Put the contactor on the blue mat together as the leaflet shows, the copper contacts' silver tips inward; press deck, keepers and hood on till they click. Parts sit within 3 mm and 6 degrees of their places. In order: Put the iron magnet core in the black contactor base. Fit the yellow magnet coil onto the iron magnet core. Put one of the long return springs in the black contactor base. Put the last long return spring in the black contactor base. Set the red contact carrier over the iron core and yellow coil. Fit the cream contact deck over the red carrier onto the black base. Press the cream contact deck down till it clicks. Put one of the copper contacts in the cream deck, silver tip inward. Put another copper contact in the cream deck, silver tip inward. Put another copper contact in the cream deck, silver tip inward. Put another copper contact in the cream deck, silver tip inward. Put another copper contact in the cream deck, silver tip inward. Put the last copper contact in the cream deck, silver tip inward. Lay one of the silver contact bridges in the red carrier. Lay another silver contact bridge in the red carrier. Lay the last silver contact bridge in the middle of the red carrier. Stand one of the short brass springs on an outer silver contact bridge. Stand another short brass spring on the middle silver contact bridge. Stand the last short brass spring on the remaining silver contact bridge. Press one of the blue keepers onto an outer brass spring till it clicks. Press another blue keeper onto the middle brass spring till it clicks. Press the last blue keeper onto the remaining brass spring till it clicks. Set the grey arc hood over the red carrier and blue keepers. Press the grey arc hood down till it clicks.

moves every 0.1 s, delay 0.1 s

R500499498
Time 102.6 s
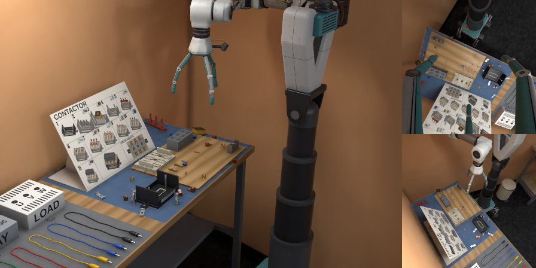C525 R503682733500600500442500419175t500404700i583548700m417548700e545611814

R500500498t500506500i495497500m505497500
R500501498t500512500i490494500m510494500
Rt500512500i490494500m510494500
Rt500511500i491495500m509495500
Rt500511500i490495500m510495500
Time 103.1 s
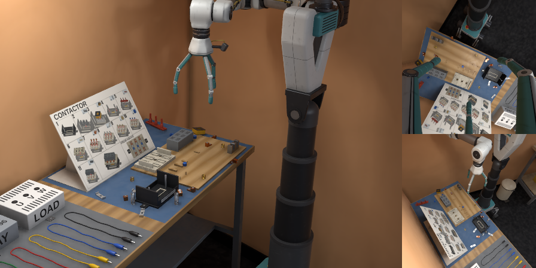C525 R503682733500600500442500419156t500416700i573542700m427542700e545611814

Rt500511500i491495500m509495500
Rt500511500i491495500m509495500
Rt500511500i491494500m509494500
Rt500511500i491494500m509494500
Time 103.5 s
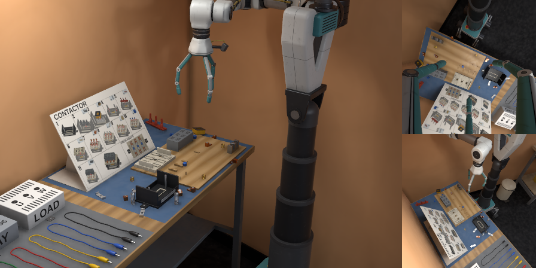C525 R503682733500600500442500419129t500430700i562536700m438536700e545611814

Rt500511500i490494500m510494500
R501499498t500511500i490495500m510495500
R501499497t500511500i490495500m510495500
Rt500512500i490494500m510494500
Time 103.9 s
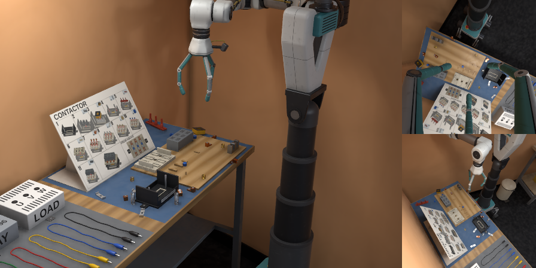C525 R503682733500600500442500419100t500445700i549528700m451528700e545611814

Rt500512500i490494500m510494500
Rt500512500i490494500m510494500
Rt500512500i489494500m511494500
Rt500512500i489494500m511494500
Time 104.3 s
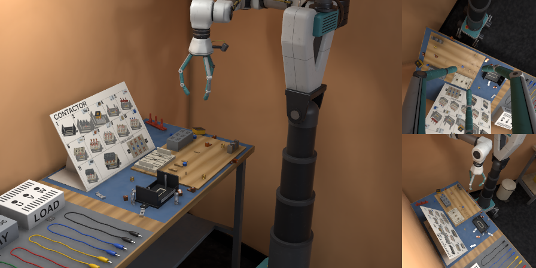C525 R503682733500600500442500419066t500463700i535520700m465520700e545611814

Rt500506500i490494500m510494500
Rt500505500i495497500m505497500 B501504500
Rt500503499i498498499m502498499 B502513500
Rt500509498i492495498m508495498 B504526500
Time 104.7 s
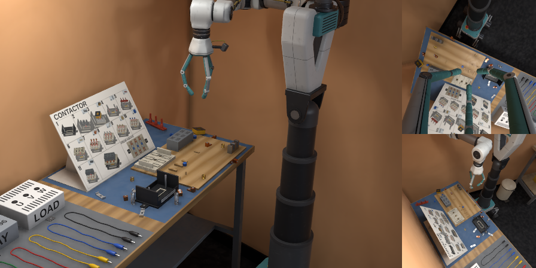C525 R503682733500600500442500419044t500472700i524514700m476514700e544611814

Rt500501500i499499500m501499500 B506539500
Rt500498501 B508550500
Ri503502501m497502501 B509558500
B510562500
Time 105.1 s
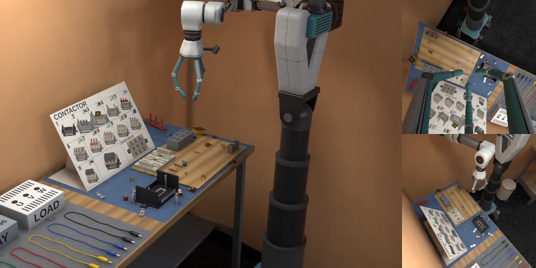C525 R493682723500600499442499419037t500475699i522512699m478512699e532611801

B510563500
B510561500
B509557500
B508550500
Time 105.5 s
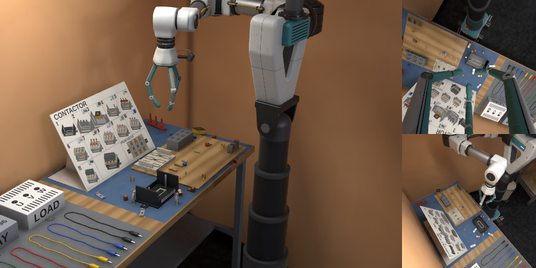C525 R472682701500600500442500419039t500474700i523513700m477513700e514611782

B507541500
B505529500
B503517500
hold
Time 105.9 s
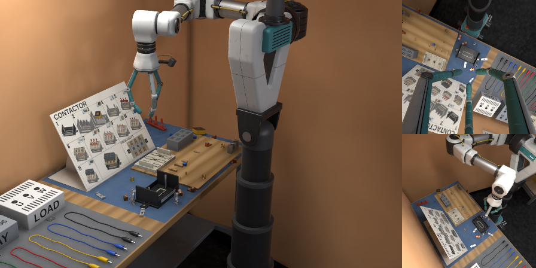C525 R459682688500600500442500419039t500474700i523513700m477513700e502611771

hold
hold
hold
hold
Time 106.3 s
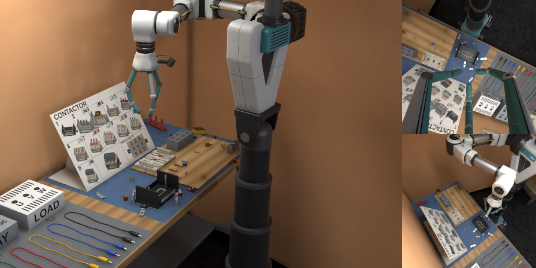C525 R460682689500600499441499419039t500474700i523513700m477513700e502611771

hold
R499499497 B500500500
R498500497499501501500
R496500498498503502500
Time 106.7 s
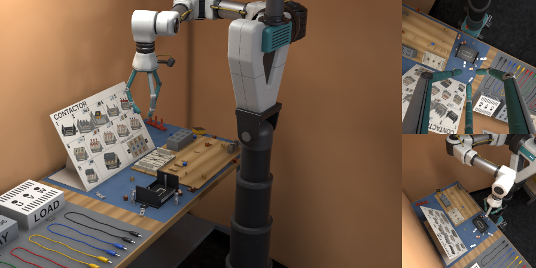C525 R459682688500600500442500419039t500474700i523513700m477513700e501611770

R492501498496505504500
R487500496494507506500e507503507
R482500495491510508500e511504511
R478500495489512510500e514503514
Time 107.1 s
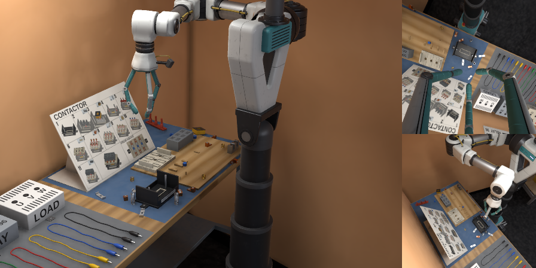C525 R456682688496600496438494422039t500474700i523513700m477513700e502613771

R473499495487514511500e517506517
R470496495485515513500e519509517
R466492496482517514500e522511519
R465488497480518516500e526512521
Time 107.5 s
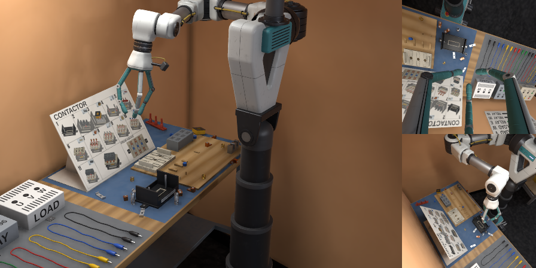C525 R447682686483597483428476435039t500474700i523513700m477513700e507614776

R464484499477518517500e529514522
R465478500475517518500e532513523
R467473503474515518500e535513524
R472467504472514518500e538515523
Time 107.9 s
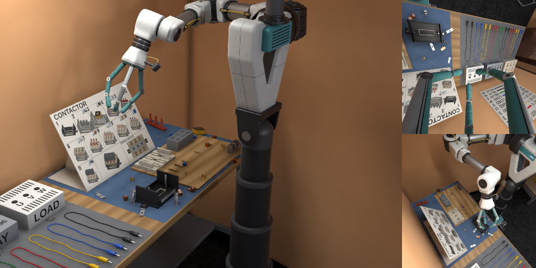C525 R433677684461585466424449460039t500474700i523513700m477513700e515618783

R478463505471512518500e541515523
R487459506470509518500e544515522
R497456507470505518500e548514522
R508454509471501518500e552515521
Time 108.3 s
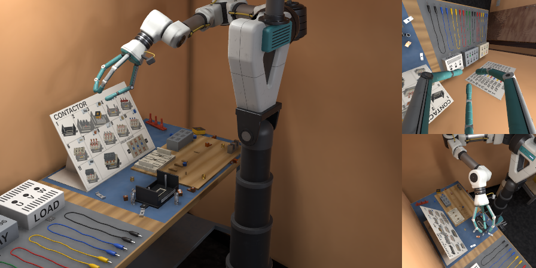C525 R423663685439561449433426492039t500474700i523513700m477513700e528622790

R518453515475497519500e557514520
R527458525483495522500e563513518
R531467536494495525500e568511516
R534479545505495526500
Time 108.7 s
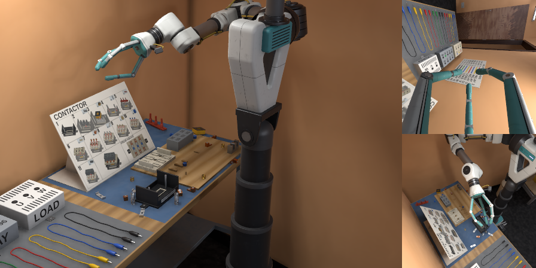C525 R428644691429526434453413517039t500474700i523513700m477513700e551626799

R537490547514495527500
R542495542520493526500e567499505
R551493530525488526500e563493502
R561492516528482524500e559485500
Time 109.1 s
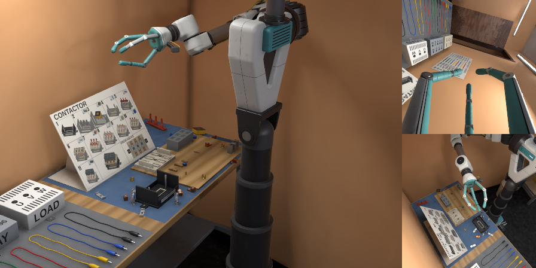C525 R439639706427514433478403504039t500474700i523513700m477513700e568627801

R569494504531476520500e555479499
R573500500533473515500e549476497
R574512504535472509500e544478495
R572524514536474503500e541480493
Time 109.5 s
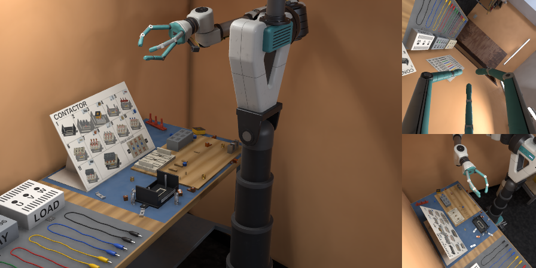C525 R462637709439521423507405469039t500474700i523513700m477513700e587621801

R569535526537477498500e539483491
R566541537538481494500e538484490
R562542548538486491500e536486489
R558540557537490488500
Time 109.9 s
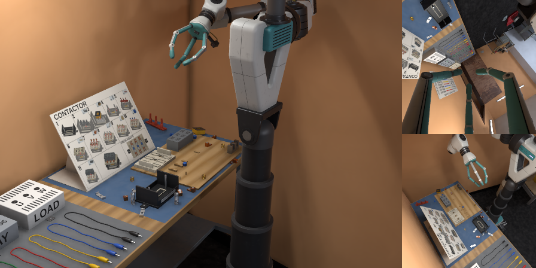C525 R487650717460553425521426436040t500474700i523513700m477513700e601615799

R555535563536494486500
R553529566534497485500
R550522567531500484500
R548516565528503484500
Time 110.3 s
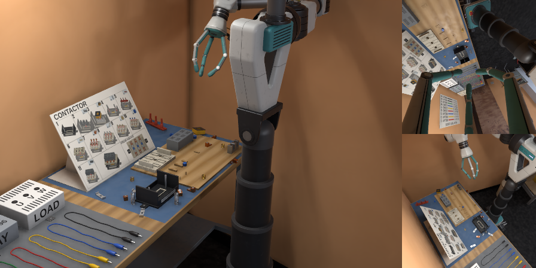C525 R510667743476586455519458411040t500474700i523513700m477513700e614611794

R544509560525505485500
R541505554523506487500
R537501547520506488500
R532498539517506490500
